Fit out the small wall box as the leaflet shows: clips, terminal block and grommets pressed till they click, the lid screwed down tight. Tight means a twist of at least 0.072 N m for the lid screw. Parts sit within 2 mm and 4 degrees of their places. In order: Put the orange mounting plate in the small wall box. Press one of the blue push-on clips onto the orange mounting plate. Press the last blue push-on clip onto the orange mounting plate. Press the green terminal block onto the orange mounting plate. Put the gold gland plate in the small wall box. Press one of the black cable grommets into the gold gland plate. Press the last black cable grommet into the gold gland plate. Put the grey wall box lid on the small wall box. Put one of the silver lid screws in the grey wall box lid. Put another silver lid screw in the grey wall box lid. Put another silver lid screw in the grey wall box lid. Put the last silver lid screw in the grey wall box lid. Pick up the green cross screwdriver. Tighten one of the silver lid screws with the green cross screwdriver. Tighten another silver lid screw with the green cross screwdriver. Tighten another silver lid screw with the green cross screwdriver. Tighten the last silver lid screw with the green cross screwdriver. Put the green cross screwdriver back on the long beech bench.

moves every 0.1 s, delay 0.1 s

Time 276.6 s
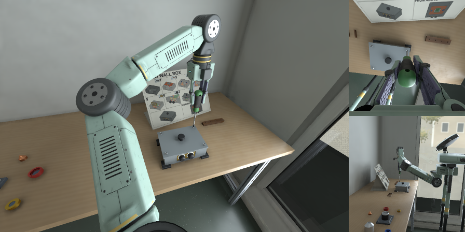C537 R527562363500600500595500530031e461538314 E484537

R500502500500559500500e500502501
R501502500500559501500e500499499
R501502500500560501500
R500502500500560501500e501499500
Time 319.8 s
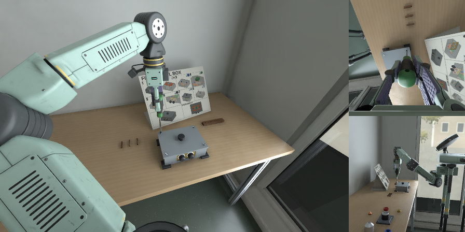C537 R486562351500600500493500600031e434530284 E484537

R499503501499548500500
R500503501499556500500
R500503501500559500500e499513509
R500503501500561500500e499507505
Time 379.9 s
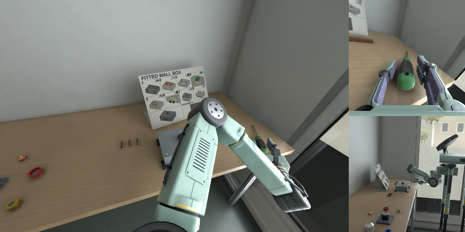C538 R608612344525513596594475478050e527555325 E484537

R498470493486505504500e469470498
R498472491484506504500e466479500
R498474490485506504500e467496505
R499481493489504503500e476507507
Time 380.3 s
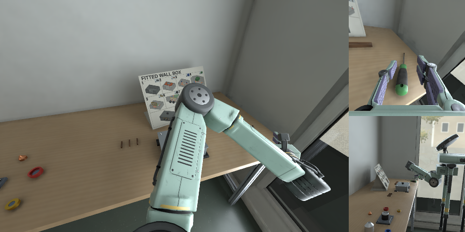C537 R607599341530532590594476477050e515545325 E484537

R499488496493503501500e485507505
R500495498e493503502
Re499500500
hold
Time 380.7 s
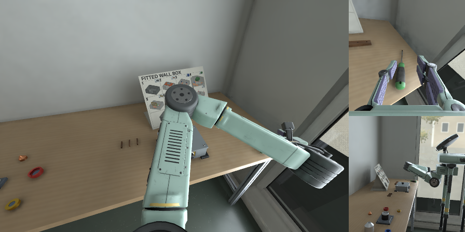C538 R607593339533543584594476475050e507547327 E484537

R500499500
hold
hold
hold
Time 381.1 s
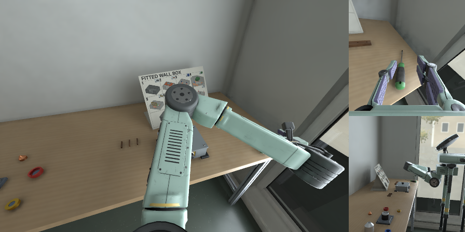C538 R607593339533543584594476475050e507547327 E484537

hold
hold
hold
hold
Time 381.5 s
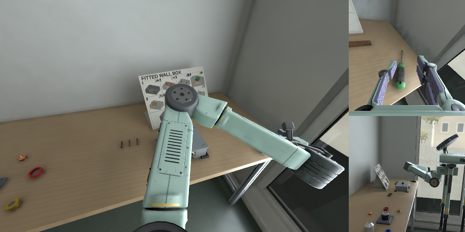C538 R607593339533543584594476475050e507547327 E484537

hold
hold
hold
hold
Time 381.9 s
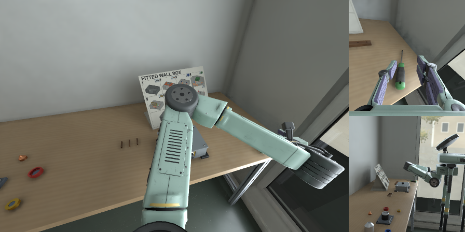C538 R607593339533543584594476475050e507547327 E484537

done
